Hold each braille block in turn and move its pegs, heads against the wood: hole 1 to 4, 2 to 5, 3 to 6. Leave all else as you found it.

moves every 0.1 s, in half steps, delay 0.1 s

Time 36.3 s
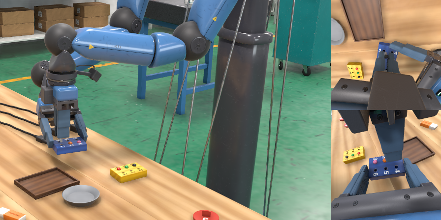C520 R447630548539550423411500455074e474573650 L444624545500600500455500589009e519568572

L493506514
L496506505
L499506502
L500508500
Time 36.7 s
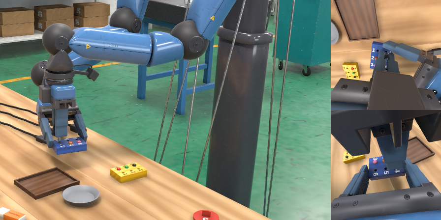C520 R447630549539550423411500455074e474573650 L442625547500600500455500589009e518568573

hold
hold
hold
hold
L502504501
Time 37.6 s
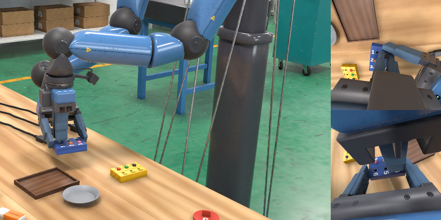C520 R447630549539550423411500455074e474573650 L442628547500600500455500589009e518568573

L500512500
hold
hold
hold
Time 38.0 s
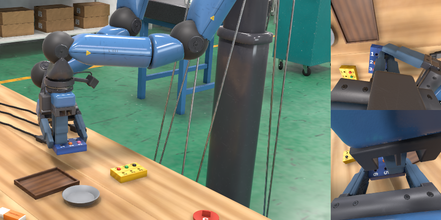C520 R447630548539550423411501455074e474573650 L442630547500600500455500589009e518568573

L502502501500500500510
L502500501
hold
L500500500
hold
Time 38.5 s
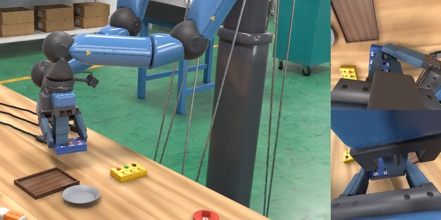C520 R447630548539550423411500455074e474573650 L442629547500600500455500589019e518568573

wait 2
L500498500
L500490500
L502482501
L512482496
L524486492
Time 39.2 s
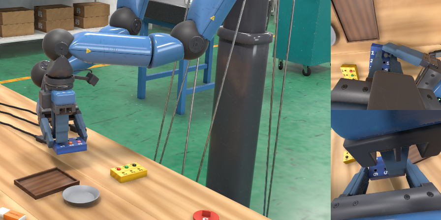C520 R447630548539550423411500455074e474573650 L442628547500600500455500589019e518568573

L529494491
L527502491
L517504494
L508502496
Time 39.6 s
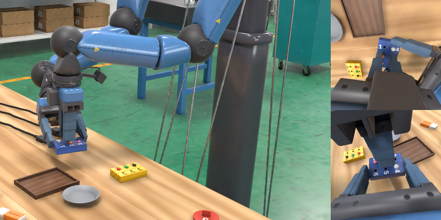C520 R447630549539550423411500455074e474573650 L448626546499600500455500589019e523570573

hold
hold
hold
L500508500
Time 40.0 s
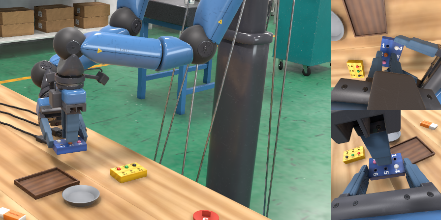C520 R447630549539550423411500455074e474573650 L449626545500600500455500589019e524570573

L500516500
L500514500
L499510502
hold
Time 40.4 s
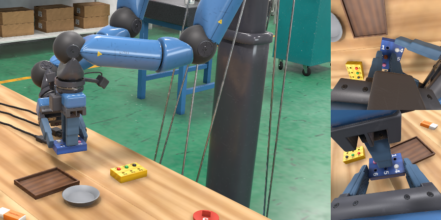C520 R447630549539550423411500455074e474573650 L449629545500600500455500589019e524570573

hold
L500500500500500500482
hold
hold
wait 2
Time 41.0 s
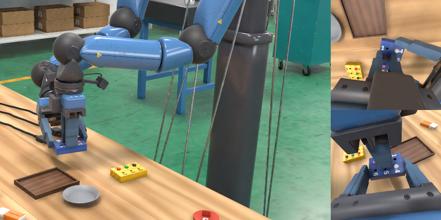C520 R447630549539550423411500455074e474573650 L449630545500600500455500589019e524570573

hold
hold
hold
L502492501
L500482500
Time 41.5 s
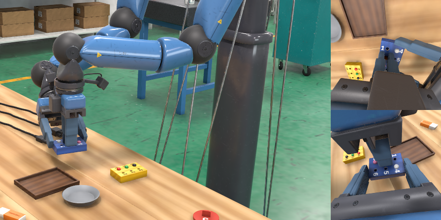C520 R447630549539550423411500455074e474573650 L449629545500600500455500589009e524570573

L500476500
R499502502500500500500 L499474502
L497482508
L493490514
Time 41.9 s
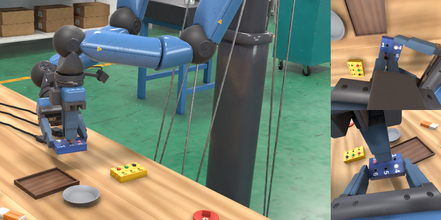C520 R447630549540550423411500455074e474573650 L449625545500600500455500589009e524570573

L491496518
L491502520
L493506514
L498508506
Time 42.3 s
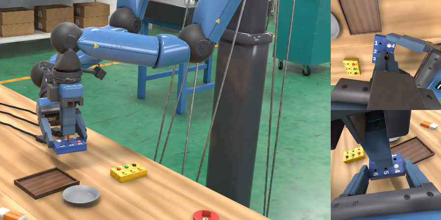C520 R447630549540550423411500455074e474573650 L447625549500600500455500589009e523570574

L499508502
L500508500
hold
hold
